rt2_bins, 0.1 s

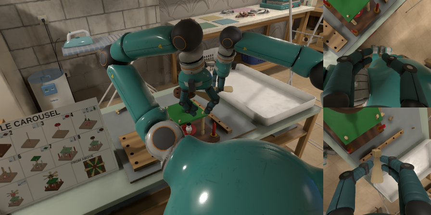R 491 174 231, 26 18 -95, 89 33 31, 15, tips 0 -16 146, 12 14 147, -12 16 147. L 213 170 302, 19 -10 -98, 6 -99 12, 21, tips 0 19 145, 12 -18 146, -12 -19 147. Base. Camera -310 34 671, 74 38 -55, 40 -91 -8

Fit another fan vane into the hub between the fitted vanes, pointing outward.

0 119 140 141 129 123 149 255 128 128 128 128 128 128 128 128 128 128 128 128 128 128 128 213 128 128 128 128 128 128 128 128 128 128 128 128
